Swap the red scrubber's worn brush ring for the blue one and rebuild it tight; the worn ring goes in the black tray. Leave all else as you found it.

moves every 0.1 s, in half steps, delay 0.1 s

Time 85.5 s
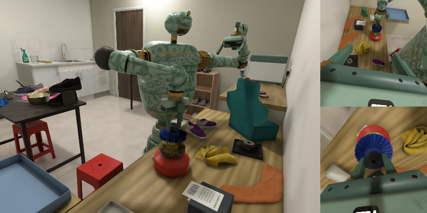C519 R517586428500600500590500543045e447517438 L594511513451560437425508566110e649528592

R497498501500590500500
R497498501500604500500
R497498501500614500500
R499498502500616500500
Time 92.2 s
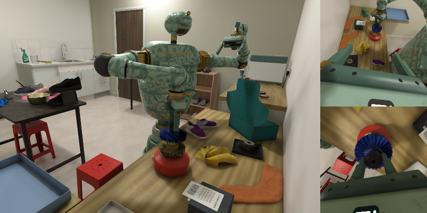C519 R517586428500600500512500401044e446525438 L594511513451560437425508566110e649528592

R501498498498608499500
R501498498497608501500
R501500498497608501500
R501500498497610501500
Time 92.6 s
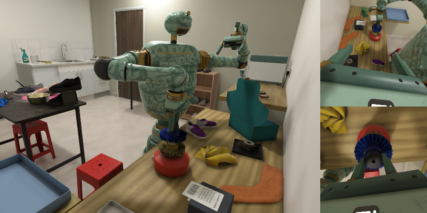C519 R517586428500600501439501421044e445528438 L594511513451560437425508566110e649528592

R499500497497608501500
R499500497497606501500
R499500497497608501500
R499500497499610502500
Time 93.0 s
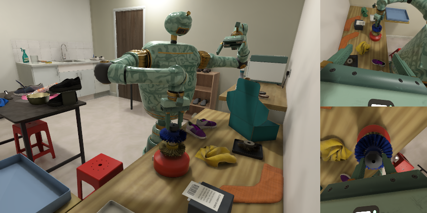C519 R517586428501600501401501487044e445533439 L594511513451560437425508566110e649528592

R499500497498608504500
R499500497498608504500
R499500497498608504500
R499500497499608502500
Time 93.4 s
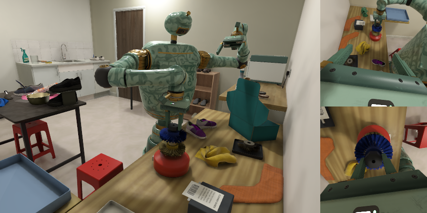C519 R517586428501600500421501561044e445537439 L594511513451560437425508566110e649528592

R498500499501608503500
R498500499501608503500
R498500499501606503500
R498500499501592503500
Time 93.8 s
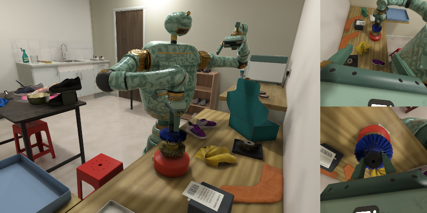C519 R517586428501600500477501597044e446541440 L594511513451560437425508566110e649528592

R498500499502572501500
R500500500500488500500
hold
hold
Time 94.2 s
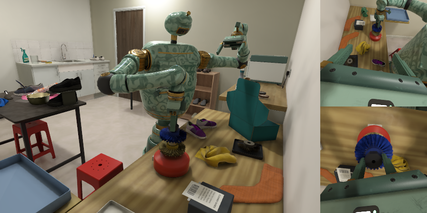C519 R517586428500600500509500600044e447542440 L594511513451560437425508566110e649528592

hold
hold
R498500499500508500500
R500500500500520500500
R500500500500528500500
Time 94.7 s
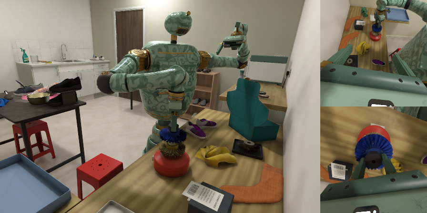C519 R517586428500600500511500599044e447543440 L594511513451560437425508566110e649528592

R500500500500526500500
R500500500500518500500
hold
hold
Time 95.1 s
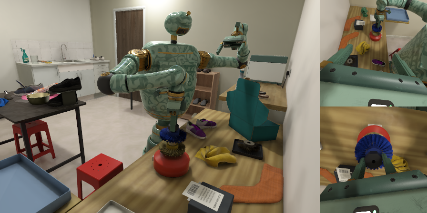C519 R517586428500600500523500597044e447543440 L594511513451560437425508566110e649528592

R500500500498504499526
hold
R499498502500504500500
hold
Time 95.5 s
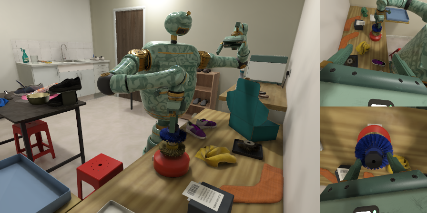C519 R517586428501600499525501597070e447543440 L594511513451560437425508566110e649528592

R500494500
R500482500
R499462502498500499500
R498442504493500496500
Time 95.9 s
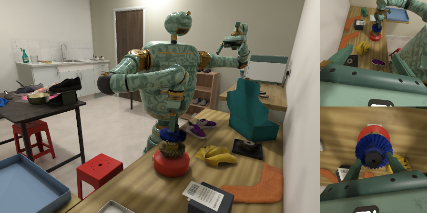C519 R517585428500600499526500597070e447543440 L594511513451560437425508566110e649528592

R496428507489500492500
R492430511480500487500
R490442515474500484500
R493452514472500485500
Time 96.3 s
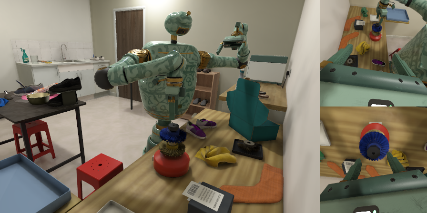C519 R516570430508599488526510596070e442536440 L594511513451560437425508566110e649528592

R493456512475500487500
R494466511481500488500
R495476509487500491500
R498488504493500496500
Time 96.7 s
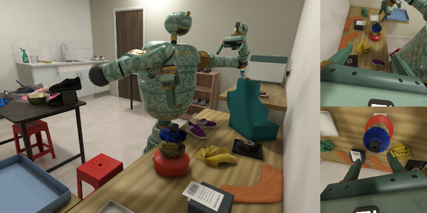C519 R515562432517594472528523593070e437535442 L594511513451560437425508566110e649528592

hold
R500500500
hold
hold
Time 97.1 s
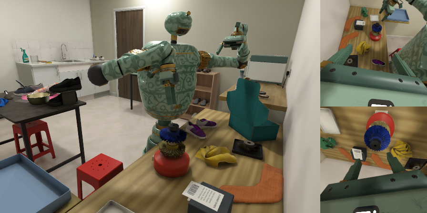C519 R515561432518594470528524593070e437534442 L594511513451560437425508566110e649528592

hold
hold
hold
hold
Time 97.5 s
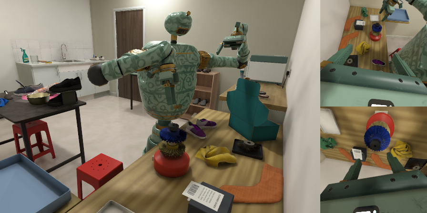C519 R515561432518594470528524593070e437534442 L594511513451560437425508566110e649528592

hold
hold
hold
hold
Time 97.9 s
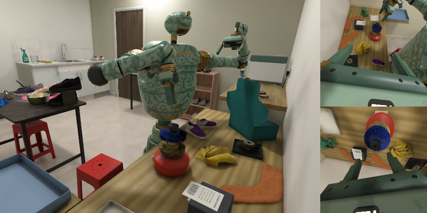C519 R515561432518594470528524593070e437534442 L594511513451560437425508566110e649528592

done
